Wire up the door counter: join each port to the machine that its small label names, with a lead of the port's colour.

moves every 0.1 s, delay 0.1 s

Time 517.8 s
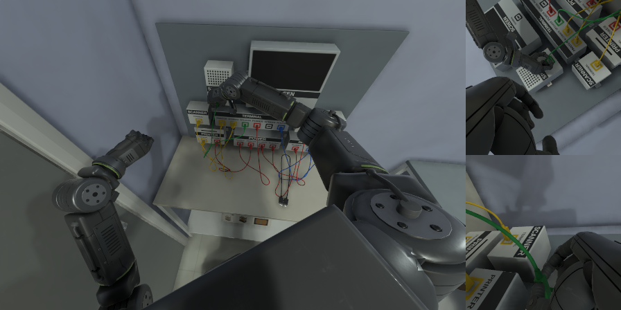C552 R484604402509581558401500516001t516529591i516547592m505538552r491537546l481535543e561574329 L427585330454517587412500453014t514479590i514442591m505463562r492466555l482467550e441626231 E475552

hold
hold
hold
R501499499
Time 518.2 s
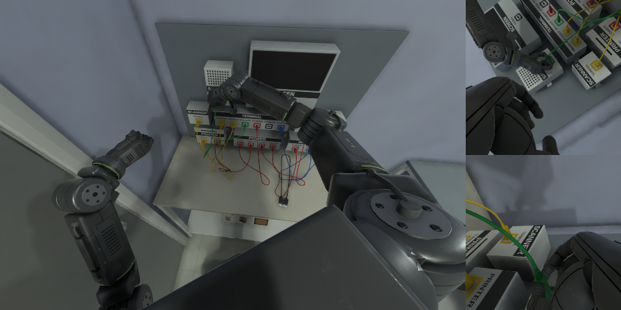C552 R484604402509580559401500516001t516529591i516547593m505538552r491537546l481535543e561574329 L427585330454517587412500453014t514479590i514442591m505463562r492466555l482467550e441626231 E475552

hold
hold
hold
R501498500
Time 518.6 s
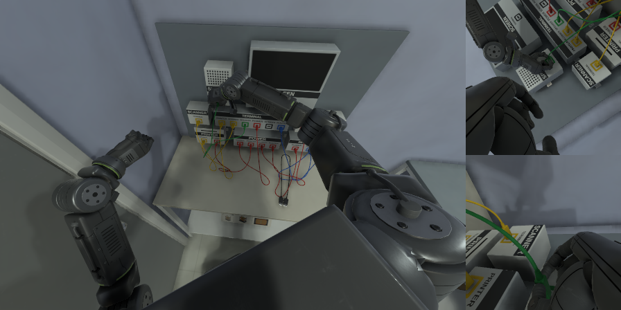C552 R484604402509580559401500516001t515529591i516547593m505538552r491537546l481535543e561574329 L427585330454517587412500453014t514479590i514442591m505463562r492466555l482467550e441626231 E475552

R501498502
R501498503
R502499504
R502499505
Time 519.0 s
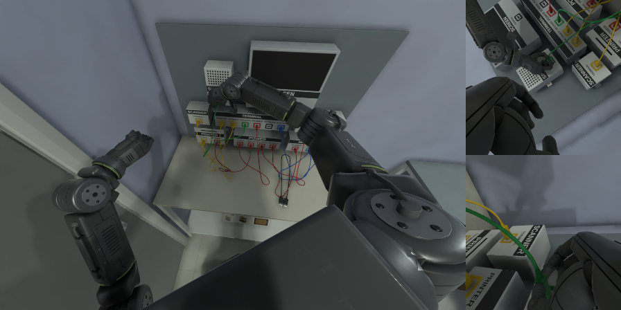C552 R484604403509580559401500516001t516529591i516547593m505538552r491537546l481535543e561574329 L427585330454517587412500453014t514479590i514442591m505463562r492466555l482467550e441626231 E475552

R502499506
R502499507
R503500508
hold
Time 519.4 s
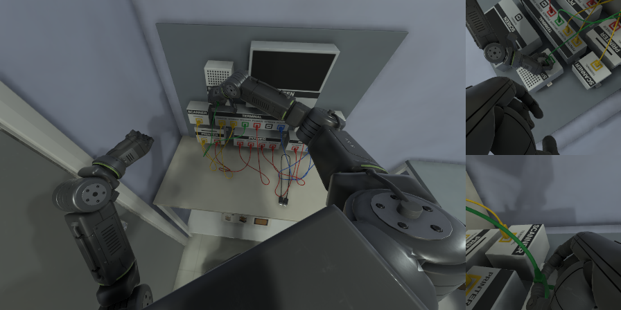C552 R484604404509580559401500516001t517529591i516547592m505538552r491537546l481535543e560574330 L427585331454517587412500453014t514479590i514442591m505463562r492466555l482467550e441626232 E475552

R502500505
hold
hold
hold
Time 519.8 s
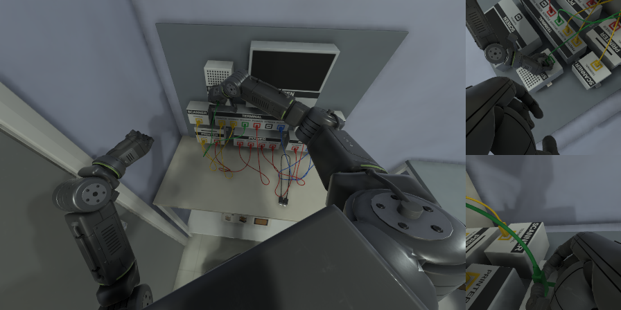C552 R484604405509580559401500516001t517529591i516547592m505538552r491537546l481535543e560574330 L427585331454517587412500453014t514479590i514442591m505463562r492466555l482467550e441626231 E475552

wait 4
R501500501t500520487i504481485
R500499500t499506497i501493497
Rt500499500i500501500
R500499499499500500500t500498500
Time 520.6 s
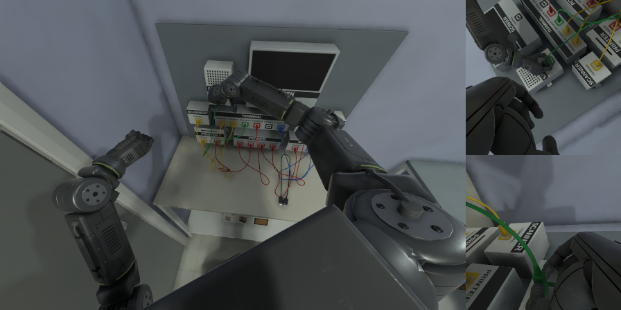C552 R484604405509580559401500516002t517528591i516547593m505538552r491537546l481536543e560574330 L427585331454517587412500453014t514479590i514442591m505463562r492466555l482467550e441626231 E475552

R500499494496499501500t500498500i500503500
R499500488492497501500t500498500i500503500
R499501485490497501500t499496500i499506500m500499502r500499501l500500501
R499501485490497501500t498498499i499504499m500499505r500499503l500499502
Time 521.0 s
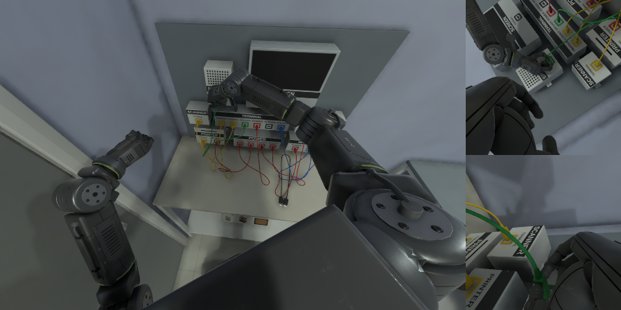C553 R484604402507583555401500514006t517525591i516550593m505538553r491537546l481535543e560573329 L427585330454518587412500453014t514479590i514442591m505463562r492466555l482467550e441626230 E475552

R500500489t498500499m500498506r500498506l501498505
Rm500499506r500499504l501499503
R500500497499499500500m500500505r500498504l501499504
Rt499501500r500498503l501499503
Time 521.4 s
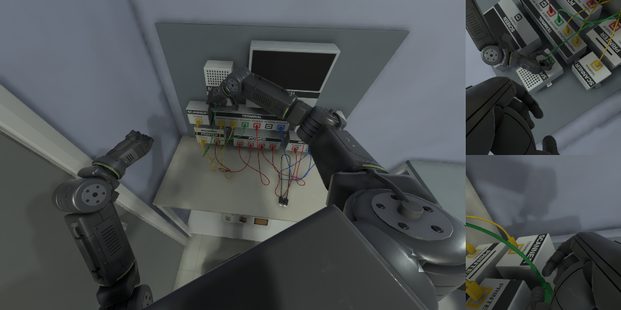C552 R484604399506587549401500512007t515525590i515554592m505536559r491535551l482534547e561573329 L427585330454517587412500453014t514479590i514442591m505463562r492466555l482467550e441626230 E475552

Rr500499503
Rm500500501
hold
Rr500501501
R500498498
R500498497
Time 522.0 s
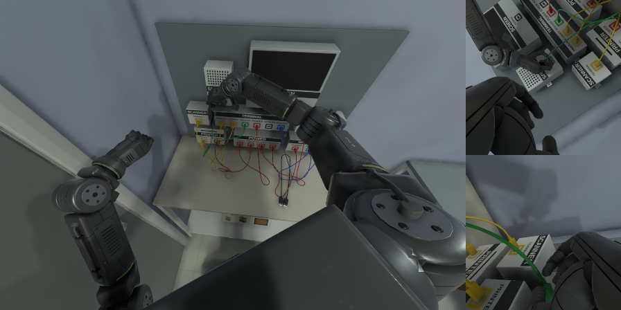C552 R484605399505587548401500511007t514525590i515554592m505536562r492534555l482533550e560573329 L427585330454517587412500453014t514479590i514442591m505463562r492466555l482467550e441626230 E475552

hold
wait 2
Rt500502500i500497500
Rt500504500i501495500
hold
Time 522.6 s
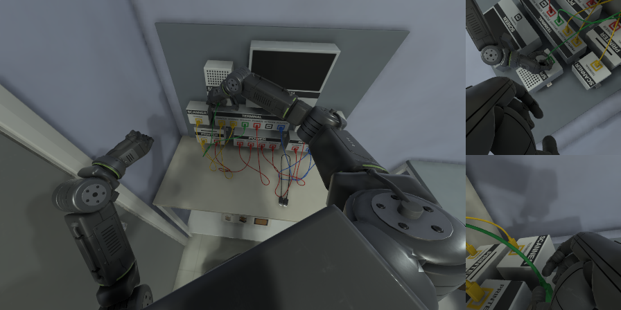C552 R484604399505587548401500511006t514526590i515553592m505536562r492534555l482533550e561573329 L427585330454517587412500453014t514479590i514442591m505463562r492466555l482467550e441626230 E475552

Ri501495500
Rt500502500i500495500
Rt500502500i500495500
Rt500503500i500495499
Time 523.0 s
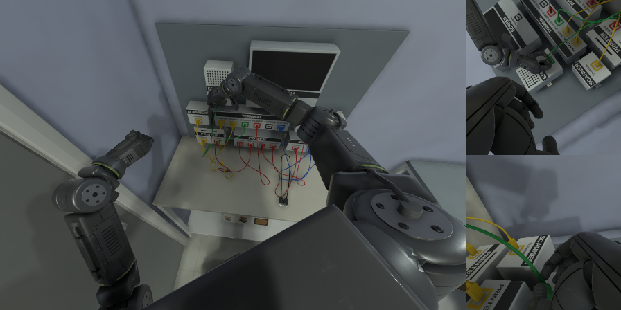C552 R484604399505587548401500511000t515529590i516547592m505536562r492534555l482533550e561573329 L427585330454517587412500453014t514479590i514442591m505463562r492466555l482467550e441626230 E475552

Rt500499500i500499499
Rt501503498i501496497m500500499r500500499
R500499499t501506497i502493496m500500497r500500497l500500498
Rt501508496i502492496
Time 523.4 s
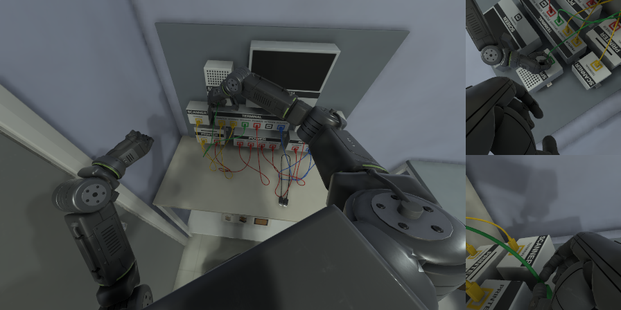C552 R484604399505587548401500511000t515529591i516545592m505536562r492534555l482533550e561573329 L427585330454517587412500453014t514479590i514442591m505463562r492466555l482467550e441626230 E475552

R501498498m500500497l501500498
R502498498t500505498i499495498m500500497r500500498l501500498
R502499499t500506497i498495497r500500498
R501499501t500507497i498494497m500500497r500500498l500500498
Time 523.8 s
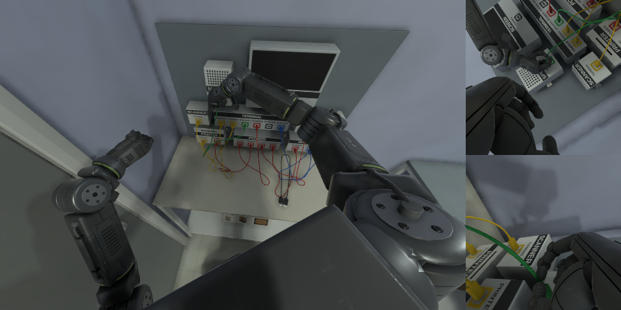C552 R484604399505587548401500511000t515530590i519544592m505536558r492534552l483533547e561573329 L427585330454517587412500453014t514479590i514442591m505463562r492466555l482467550e441626230 E475552

R501499503r500500498l500500498
R501499504i500494496m500500498r500500498
R501500505t500508496i501493495m500500498r500500498l500501498
R502500506r500501498
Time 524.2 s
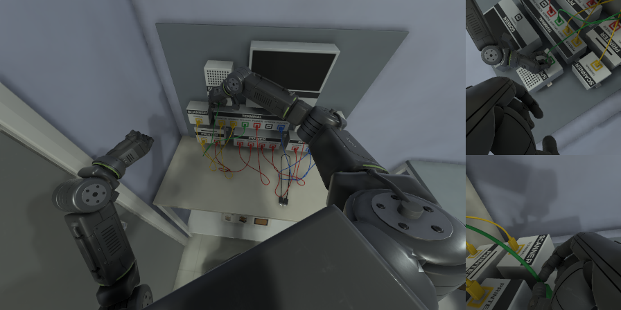C552 R484604400505587548401500511000t515530591i516544592m505537555r492534550l482533545e561573330 L427585330454517587412500453014t514479590i514442591m505463562r492466555l482467550e441626231 E475552

R503500507m500501498
R503500506i499493496l500501499
hold
hold
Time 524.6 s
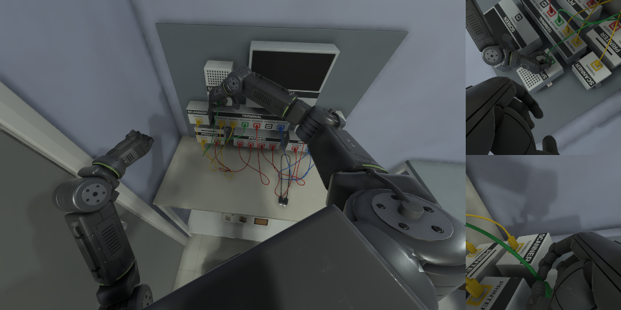C552 R484604401505587548401500511000t517530590i518544591m505537553r492535548l482534543e560573330 L427585331454517587412500453014t514479590i514442591m505463562r492466555l482467550e441626232 E475552

Rr499501499
R503500505
hold
hold
